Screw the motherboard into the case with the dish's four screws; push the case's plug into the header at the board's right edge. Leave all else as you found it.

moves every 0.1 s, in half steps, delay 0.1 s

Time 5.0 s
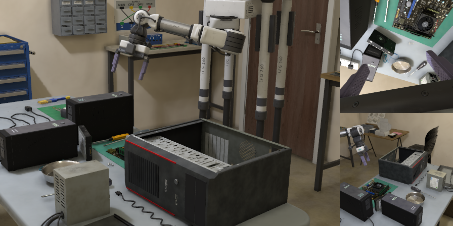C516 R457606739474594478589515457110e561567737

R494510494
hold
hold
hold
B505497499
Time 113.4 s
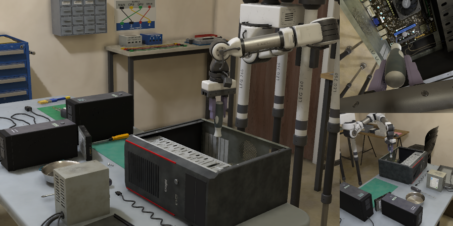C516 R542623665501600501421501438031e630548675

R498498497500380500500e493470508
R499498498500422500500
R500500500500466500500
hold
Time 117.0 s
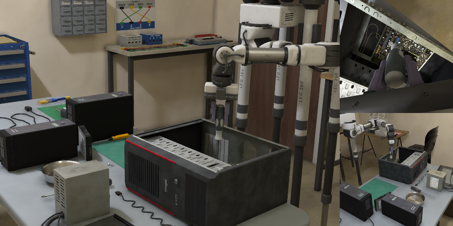C516 R543626663498600500593501462031e634568673

R497506502500628500500
R497504502500620500500
R499498503500580500500
R501492502499528498500
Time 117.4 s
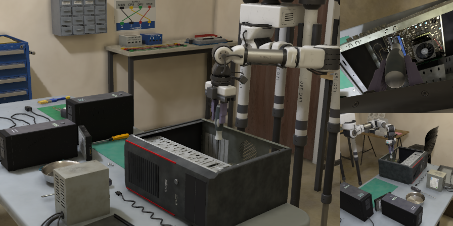C516 R542626663499600501541502409031e633571672

R502488499500460500500
R501486497500408500500
R502492496500378500500e504490502
R503496498500374500500e502486503
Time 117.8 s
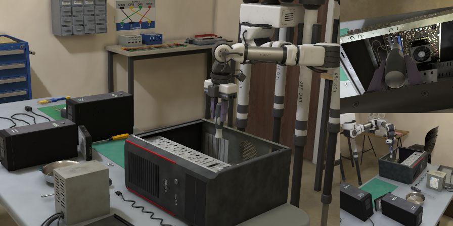C516 R542624663499600501572501430031e633569672

R504500500501374502500
R504498500501374502500
R503498501500372500500
R503498501502372499500
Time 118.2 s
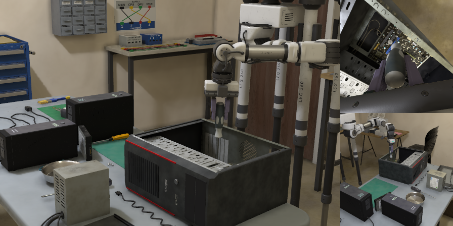C516 R543624663499600499598501521031e634564673

R502500503500372500500e499482503
R504500502500374500500
R503500505500374500500
R500498504501372502500
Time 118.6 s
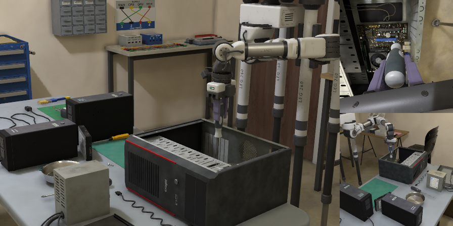C516 R544624663500600499557501582031e634561674

R500498504501372502500
R499498505500372500500e497478502
R499500505500374500500
R497500506500374500500
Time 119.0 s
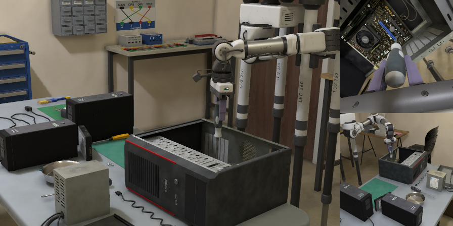C516 R543624664501600499463501593031e633555675

R498500504500372500500
R496498505500372500500
R495498503500372500500
R494498501500374500500e490474503
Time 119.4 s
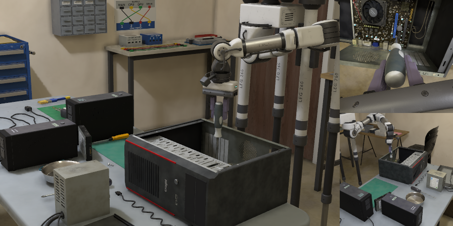C516 R543624665501600500405501531031e631549675

R495498499500374500500e496500498
R495498499500372500500e500510496
R495500499500372500500
R495500499500372500500
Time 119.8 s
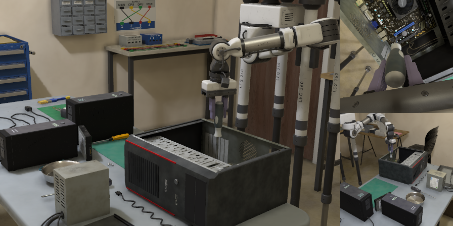C516 R542624665501600501415501447031e630548675

R496498498500374500500e492470507
R496498498500380500500
R499500498500422500500
R499500498500466500500
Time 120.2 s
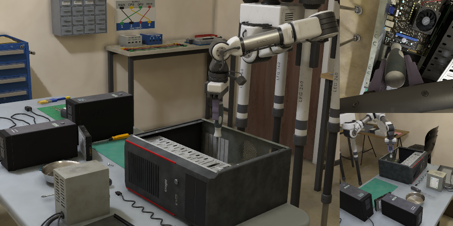C516 R541624664500600501472501404031e629543676

hold
hold
hold
R503504501
R506508499
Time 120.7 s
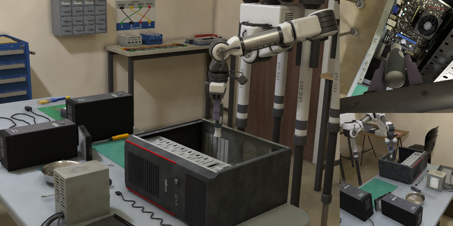C516 R541624664500600501478501402031e628542677

R505510497
R502510499
R500510500
R500510500500508500500
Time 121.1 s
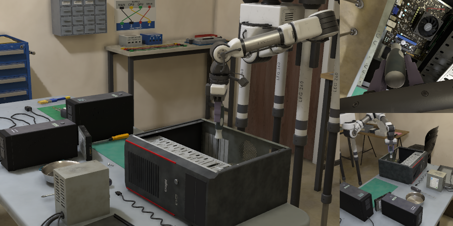C516 R542626664500600501478501403031e629543676

R501508502500548500500
R502504503500592500500
R503504505500620500500
R504504502500626500500
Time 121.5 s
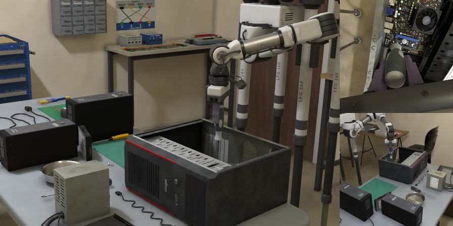C516 R542627664501600501450501413031e629545676

R504504502500628500500
R505504501500628500500
R505504501500628500500
R506504499500628500500
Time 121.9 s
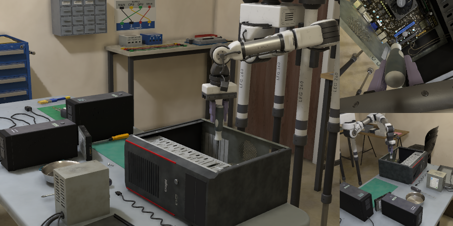C516 R543627665501600500400501493031e631552674

R506504499500628500500e512534497
R505504497500628500500
R505504497500628500500
R504504495500628500500
